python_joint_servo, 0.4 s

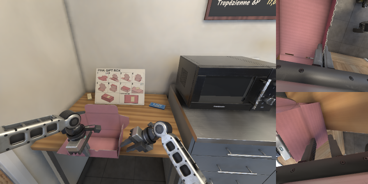R joints 18 8 -12 95 51 -80 38, 488 -49 51, 28 71 -65, -20 -62 -76, 32. L joints 80 28 -100 74 91 -68 -61, 514 127 28, -1 -13 -99, -96 29 -3, 1. Torso joints 419. Base. Camera 129 -21 522, 87 -21 -45, -23 -97 0
right.servo_j([0.320, 0.135, -0.216, 1.666, 0.889, -1.397, 0.655])
right.gripper.move(0.032)
left.servo_j([1.388, 0.490, -1.746, 1.298, 1.582, -1.189, -1.066])
left.gripper.move(0.001)
torso.move(0.419)
base.move(0.000, 0.000, 0.000)

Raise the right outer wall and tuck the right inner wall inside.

right.servo_j([0.456, 0.096, -0.313, 1.596, 0.808, -1.484, 0.735])
left.servo_j([1.390, 0.481, -1.755, 1.294, 1.570, -1.194, -1.055])
left.gripper.move(0.000)
